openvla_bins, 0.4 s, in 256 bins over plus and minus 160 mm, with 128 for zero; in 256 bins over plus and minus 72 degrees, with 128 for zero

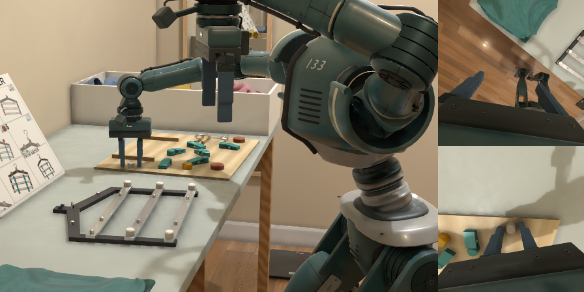R -239 44 1964, -1 97 25, -100 0 -4, 34. L -4 -61 1088, -2 97 25, -20 -25 95, 110. Base. Camera 556, 2 -97 -25

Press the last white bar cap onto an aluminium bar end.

128 128 128 128 128 128 23 128 128 128 128 128 128 255 128 128 128
